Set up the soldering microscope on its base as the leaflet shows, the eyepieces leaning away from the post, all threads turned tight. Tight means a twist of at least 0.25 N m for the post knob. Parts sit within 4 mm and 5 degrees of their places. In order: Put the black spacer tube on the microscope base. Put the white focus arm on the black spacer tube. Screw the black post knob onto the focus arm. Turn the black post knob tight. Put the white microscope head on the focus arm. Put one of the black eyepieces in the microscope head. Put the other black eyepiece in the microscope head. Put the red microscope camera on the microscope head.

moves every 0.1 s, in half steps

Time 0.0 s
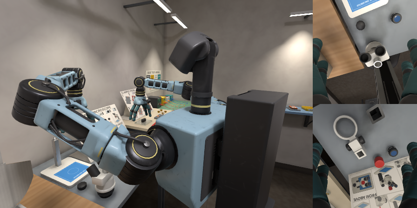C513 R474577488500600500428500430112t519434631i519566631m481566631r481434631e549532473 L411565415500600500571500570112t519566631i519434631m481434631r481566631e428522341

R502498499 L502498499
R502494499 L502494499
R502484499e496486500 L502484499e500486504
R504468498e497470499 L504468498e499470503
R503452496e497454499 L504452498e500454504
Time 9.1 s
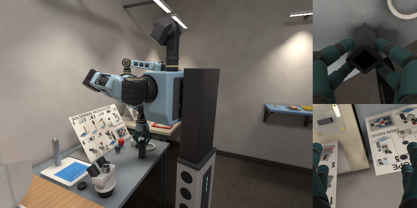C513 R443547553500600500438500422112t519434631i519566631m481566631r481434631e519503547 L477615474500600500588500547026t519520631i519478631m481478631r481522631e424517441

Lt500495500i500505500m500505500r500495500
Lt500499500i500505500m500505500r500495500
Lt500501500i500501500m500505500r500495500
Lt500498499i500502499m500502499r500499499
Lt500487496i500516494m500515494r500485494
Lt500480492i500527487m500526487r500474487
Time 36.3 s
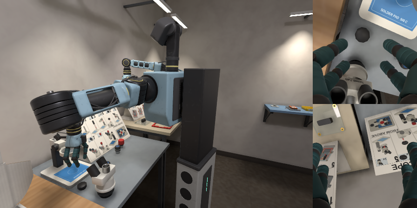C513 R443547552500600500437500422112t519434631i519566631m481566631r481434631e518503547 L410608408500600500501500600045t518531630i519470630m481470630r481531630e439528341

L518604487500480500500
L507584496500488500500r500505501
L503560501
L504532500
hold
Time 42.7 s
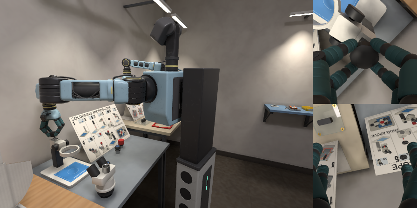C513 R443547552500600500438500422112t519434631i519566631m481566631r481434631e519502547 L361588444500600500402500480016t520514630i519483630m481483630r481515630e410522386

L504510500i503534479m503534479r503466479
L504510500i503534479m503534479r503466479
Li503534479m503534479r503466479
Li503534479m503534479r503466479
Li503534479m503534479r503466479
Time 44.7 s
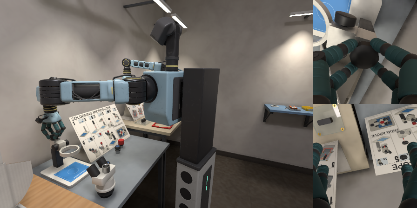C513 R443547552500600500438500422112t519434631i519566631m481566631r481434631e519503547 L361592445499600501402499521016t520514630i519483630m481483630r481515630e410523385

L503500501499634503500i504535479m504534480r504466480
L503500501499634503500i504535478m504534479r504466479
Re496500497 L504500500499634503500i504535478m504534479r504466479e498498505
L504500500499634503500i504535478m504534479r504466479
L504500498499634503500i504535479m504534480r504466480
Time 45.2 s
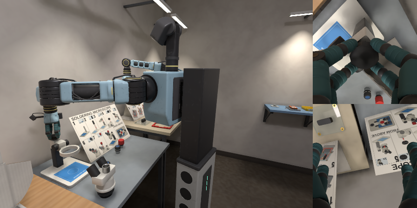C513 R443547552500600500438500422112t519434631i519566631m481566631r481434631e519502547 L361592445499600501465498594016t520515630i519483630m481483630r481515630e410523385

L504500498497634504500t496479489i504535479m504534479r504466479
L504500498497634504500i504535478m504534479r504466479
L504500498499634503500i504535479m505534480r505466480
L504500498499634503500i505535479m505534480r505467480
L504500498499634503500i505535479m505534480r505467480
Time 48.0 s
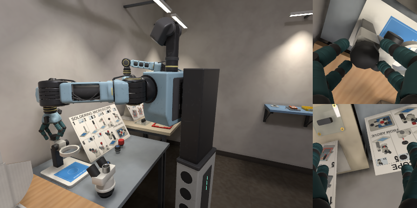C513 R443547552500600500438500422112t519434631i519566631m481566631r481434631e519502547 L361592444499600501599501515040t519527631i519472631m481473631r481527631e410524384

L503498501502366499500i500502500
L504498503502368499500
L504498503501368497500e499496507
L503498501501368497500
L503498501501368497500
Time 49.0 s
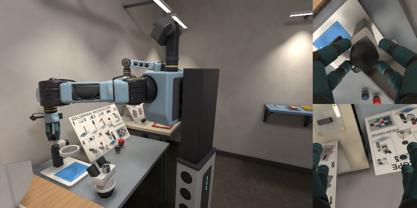C513 R443547552500600500438500422112t519434631i519566631m481566631r481434631e519502547 L361592445499600501445498583037t519527631i519474631m481473631r481527631e410524385

L502498499502368499500
L502498499501368497500
L502498499501368497500
L502498499502368499500
L502498499502368499500
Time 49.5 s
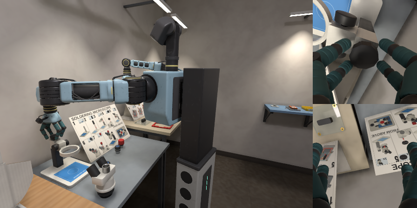C513 R443547552500600500438500422112t519434631i519566631m481566631r481434631e519502547 L361592445499600501400499499037t519527631i519474631m481473631r481527631e410524385

L501498497502366499500e498494505
L501498497501366497500
L504498498501366497500
L504498500502368499500
L504498500502368499500
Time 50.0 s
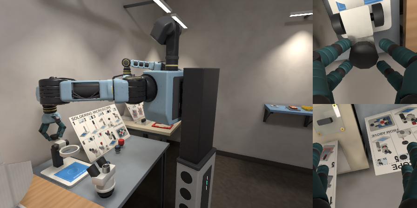C513 R443547552500600500438500422112t519434631i519566631m481566631r481434631e519502547 L361592444499600501448500415037t519527631i519474631m481473631r481527631e410523385

L504498498502368499500
L504498498502374499500
L504498498502412499500
hold
L504498498500486500500
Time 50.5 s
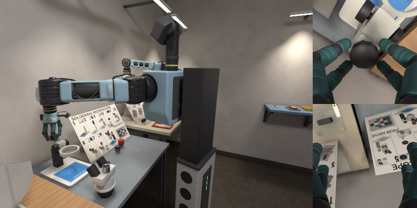C513 R443547552500600500438500422112t519434631i519566631m481566631r481434631e519502547 L361592444499600501523501403037t519527631i519474631m481473631r481527631e410523385

hold
hold
L503498501
L503498501500502500500t500493500i500506500m500506500r500494500
L503498501500506500500t500487500i500512500m500512500r500488500
L502498499500510500500t500488500i500512500m500512500r500488500
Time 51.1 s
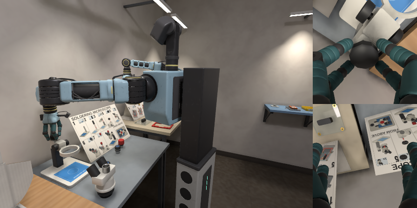C513 R443547552500600500438500422112t519434631i519566631m481566631r481434631e519502547 L361592444499600501523501403027t519521632i519478631m481478631r481522631e410523385

L502498499500514500500t500496498i500507498m500507498r500493498
L502498499500520500500t500489494i500519491m500516492r500484492
L502500499500554500500t500483491i500528486m500525487r500477487
L502498499499592503500r500477488e496496506
L502496499499620503500
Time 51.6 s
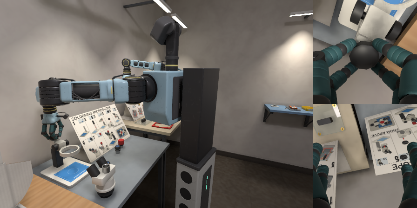C513 R442547552500600500438500422112t519434631i519566631m481566631r481434631e519502547 L361592444499600501502501400021t520517630i519481631m481483630r481516630e410523385

L502496499499628503500t499483492i500530484m500525487r500475487
L503496501498630501500t499480491i500534481m500529484r500471484
L503496501499632503500t499478489i500536478m500532481r500468481
L502496499499632503500m500531482
L502494499499632503500i500535479
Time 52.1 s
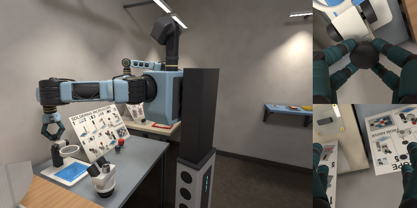C513 R443547552500600500438500422112t519434631i519566631m481566631r481434631e519502547 L361592445499600502413500450019t520517629i519481630m481484630r481516630e410524385

L502494499497632504500t498479490
L502494499497632504500e498496505
L502494499500632504500
L502494499499632503500
L502494499499632503500
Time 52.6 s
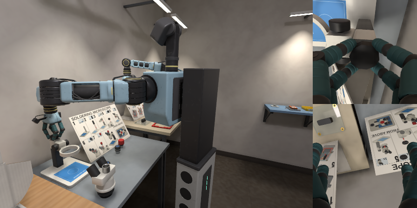C513 R443547552500600500438500422112t519434631i519566631m481566631r481434631e519502547 L361592445499600501407499536019t520517629i519481630m481484630r481516630e410524385

L502496499499632503500
L502496499501632502500
L502496499501632502500
L502494499500632504500e498494501
L502494499500632504500
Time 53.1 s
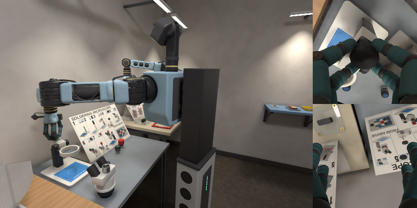C513 R443547552500600500438500422112t519434631i519566631m481566631r481434631e519502547 L361592445500600500490500599019t520517629i519481630m481484630r481516630e410524385

L502494499502630504500
L502494499501630502500
L502494499501632502500
L502496499499632503500i501536479m501530483r501469482
L502496499499632503500
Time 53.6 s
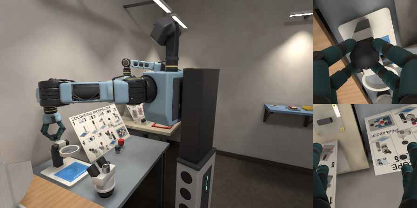C513 R442547552500600500438500422112t519434631i519566631m481566631r481434631e519502547 L361592444499600501578500563020t520517629i519481630m481485629r481516630e410524385

L502494499499632503500
L502494499501632502500
L502494499501632502500e499498503
L502494499500632500500
L502494499498624501500
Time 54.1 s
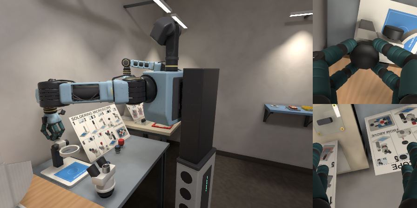C513 R442547552500600500438500422112t519434631i519566631m481566631r481434631e519502547 L361593444499600501598502479020t520517629i519481630m481485629r481516630e410524384

L502494499498588501500
Li501536478m501530483r501469482
hold
Lt498484494i501529485m501523489r501476488
Lt498485494i501528486m501522490r501477489
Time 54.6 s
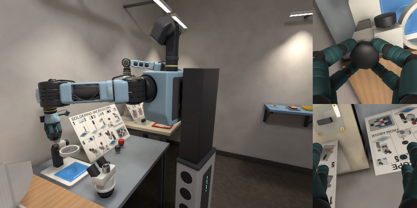C513 R443547552500600500438500422112t519434631i519566631m481566631r481434631e519502547 L361593444499600501577501436020t520517630i519481630m481484629r481516630e410525385

Lt499487495i501523489m501518492r501481491
Lt500495498i500508497m500507497r500493497
Lt500501500i500499500m500499500r500501500
L504496500500496500500t500503500i500497500m500498500r500503500
L504496500500486500500t500504500i500496500m500496500r500504500
L504496500502450499500t499506500i500494500m500493500r500508500
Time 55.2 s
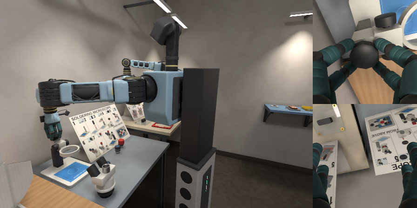C513 R443547552500600500438500422112t519434631i519566631m481566631r481434631e519502547 L361592444499600501578501437026t520520630i519478631m481481630r481519630e410525385

L504498500502410499500t499507500i500494500m500492500
L504500500502380499500t499504501i500497501m500494501r500505501e499494503
L504500500502370499500m500497501
L503498501502368499500
L504496500502368499500i500501500
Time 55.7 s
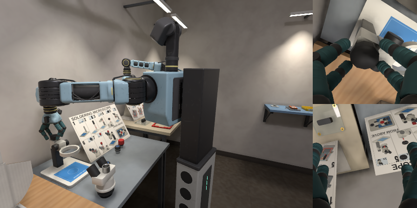C513 R443547552500600500438500422112t519434631i519566631m481566631r481434631e519502547 L361592444499600501599501515038t519527631i519473631m481473631r481526631e410524385

L503498501502368499500
L503498501501368497500
L503498501501368497500
L503498501501366497500
L503498501500366500500
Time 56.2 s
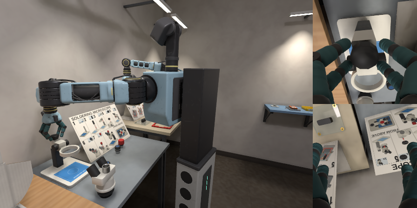C513 R443547552500600500438500422112t519434631i519566631m481566631r481434631e519502547 L361592445499600501541499591038t519527631i519473631m481473631r481527631e410524385

L503498501500366500500e497494508
L503498501500368500500
L503498501502368499500
L502498499502368499500
L500498500502368499500
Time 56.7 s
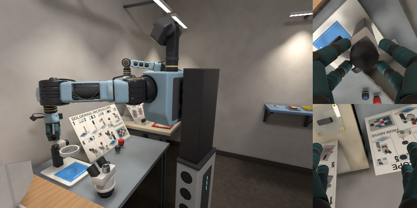C513 R443547552500600500438500422112t519434631i519566631m481566631r481434631e519502547 L361592445499600501445498583037t519527631i519473631m481473631r481527631e410524385

L500498500502368499500
L502498499501366497500
L502498499501366497500
L503498496501366497500e498496505
L502498499502368499500
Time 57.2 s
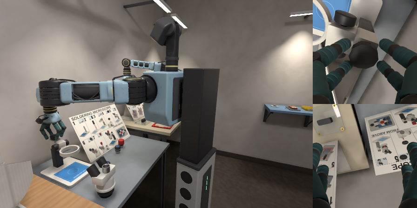C513 R443547552500600500438500422112t519434631i519566631m481566631r481434631e519502547 L361592445499600501400499498037t519527631i519473631m481473631r481527631e410524385

L504498498502368499500
L502498499502368499500
L504498498501368497500
L504498498501368497500
L504498498501368497500e498494505
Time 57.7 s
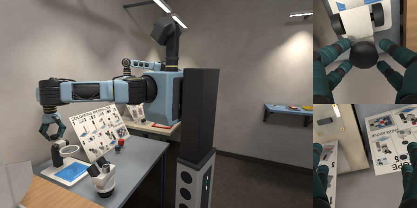C513 R443547552500600500438500422112t519434631i519566631m481566631r481434631e519502547 L361592444499600501447500415037t519527631i519473631m481473631r481527631e410524385

L504498498502366499500
L504496498502374499500
L504498498502412499500
L502498499500454500500
L503498501500486500500
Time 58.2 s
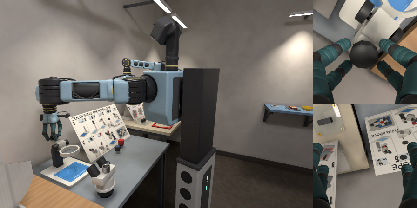C513 R443547552500600500438500422112t519434631i519566631m481566631r481434631e519502547 L361592444499600501523501403037t519527631i519473631m481473631r481527631e410523385

L503498501
hold
L504498498500502500500t500494500i500506500m500506500r500494500
L504498498500506500500t500488500i500512500m500512500r500488500
L504498498500510500500t500488500i500512500m500512500r500488500
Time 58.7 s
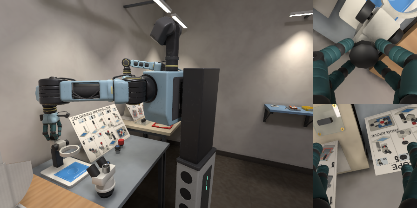C513 R443547552500600500438500422112t519434631i519566631m481566631r481434631e519502547 L361592444499600501523501403026t519520631i519478632m481479631r481520631e410523385

L503498501500514500500t500499499i500505498m500504499r500497499
L502500499500520500500t500492495i500518492m500515493r500487494
L502500499498554501500t500483491i500530484m500526486r500475486
L502498499499592503500
L504496498499620503500t499481492i500531484m500526487r500475487
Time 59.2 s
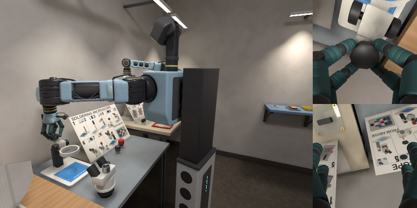C513 R443547552500600500438500422112t519434631i519566631m481566631r481434631e519502547 L361592444499600501484501401022t519518629i519480631m481484629r481515629e410523385

L504496498499628503500t499479491i500534481m500528485r500472485
L504496498499630503500t499479490i500536480m500529484r500471484
L502496499499632503500i500536479m500529483e497498508
L502496499499632503500
L502496499497632504500
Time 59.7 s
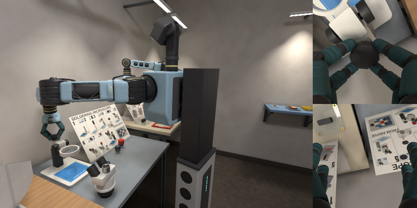C513 R443547552500600500437500422112t519434631i519566631m481566631r481434631e519502547 L361593445500600501409500459022t519518629i519480630m481484629r481515629e410523385

L502496499499632503500
L502496499499632503500
L502496499499632503500
L502496499500632504500
L502496499500632504500e498494501
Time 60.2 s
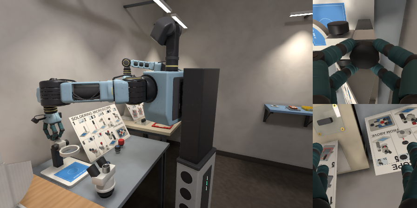C513 R443547552500600500438500422112t519434631i519566631m481566631r481434631e519502547 L361593445499600501416499554022t519518629i519480630m481484629r481515629e410524386

L501496497499632503500
L501496497499632503500
L501496497501632502500
L502496499501632502500
L502496499501632502500
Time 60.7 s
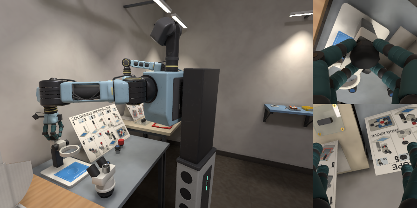C513 R443547552500600500438500422112t519434631i519566631m481566631r481434631e519502547 L361593444499600501490499599022t519518629i519481630m481485629r481515629e410524385

L502496499501632502500
L502496499501632502500
L502496499499632503500m500528484
L502496499499632503500e499496503
L502496499501630502500
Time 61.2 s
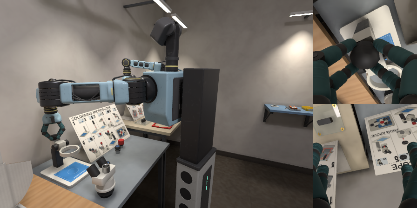C513 R443547552500600500438500422112t519434631i519566631m481566631r481434631e519502547 L361593444499600500584501555022t519518629i519481630m481485629r481515629e410524385

L502496499500630500500
L502496499498632501500
L503496501499632503500
L503496501499632503500
L503496501500624500500
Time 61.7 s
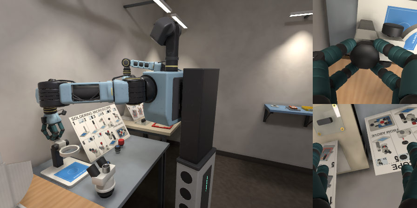C513 R442547552500600500438500422112t519434631i519566631m481566631r481434631e519502547 L361593444498600501592502460022t519518629i519481630m481485629r481515629e410525384

L503494501498588501500
L504494500500546500500
hold
Lt499484493i501529485m501520490r501480490
Lt499486494i501526487m501517492r501483492
Lt499488496i501522491m501515494r501485494
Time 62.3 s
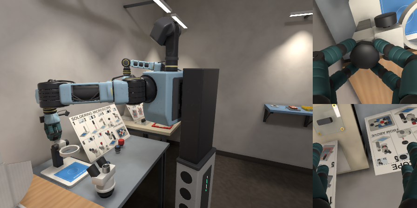C513 R442547552500600500438500422112t519434631i519566631m481566631r481434631e519502547 L361593444499600502576502435022t519519629i519480630m481484629r481515629e410525384

Lt500496499i500508498m500505498r500495498
L504496500498498501500t500501500i500499500m500499500r500501500
L504496500500496500500t500503500i500497500m500498500r500503500
L504496500500486500500t500504500i500496500m500497500r500504500
L504496500500450500500r500503500
L505498502500410500500t500501500e497492508
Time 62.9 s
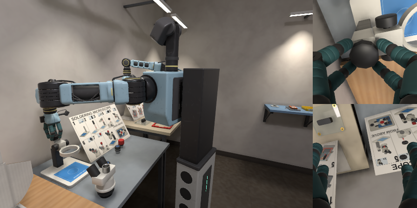C513 R443547552500600500438500422112t519434631i519566631m481566631r481434631e519502547 L361592444499600501583502444031t519523630i519476631m481479630r481519630e410525384

L505498502502380499500
L503498501502370499500
L504498498502368499500
L504498500501368497500
L504498500502366499500
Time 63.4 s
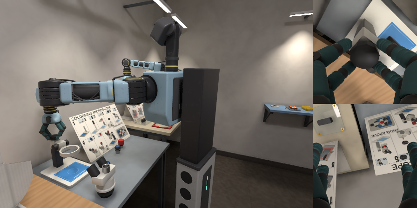C513 R443547552500600500438500422112t519434631i519566631m481566631r481434631e519502547 L361592444499600501594501534032t519523630i519475631m481479630r481520630e410524384

L503498501502366499500
L503498501502366499500m500499500r500501500
L503498501502368499500t500501501m500497501r500504501
L501498502501368497500e498496510
L501498502501368497500t499502501i500499500m500497501r500504501
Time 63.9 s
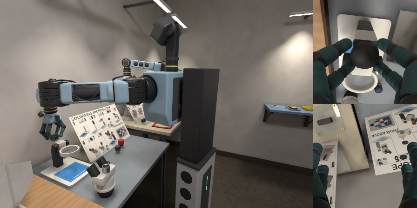C513 R443547552500600500438500422112t519434631i519566631m481566631r481434631e519502547 L361592444499600501522499598033t519524630i519475631m481477630r481523630e410524385

L501498502501368497500m500497500
L502498499500366500500t499502500m500498500r500502500
L502498499500366500500m500498500r500502500
L502498499500366500500t500501500
L502498499502368499500e497496508
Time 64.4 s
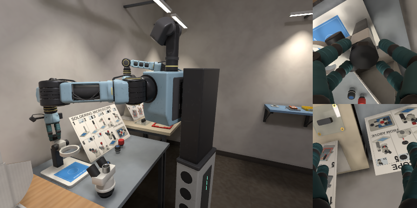C513 R443547552500600500438500422112t519434631i519566631m481566631r481434631e519502547 L361592445499600501429498571036t518526631i519474631m481474631r481526631e410524385

L502498499502368499500
L502498499502368499500
L502498499501368497500
L502498499501368497500
L502498499502368499500
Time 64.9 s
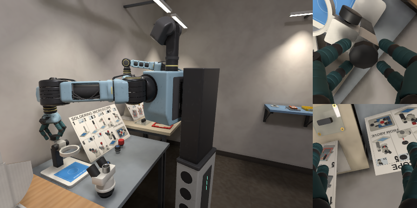C513 R443547552500600500438500422112t519434631i519566631m481566631r481434631e519502547 L361592445499600501402499479036t518526631i519474631m481474631r481526631e410524386

L504498498502366499500
L504498498502366499500e497496504
L504498498502368499500
L504498498502368499500
L504498498502368499500
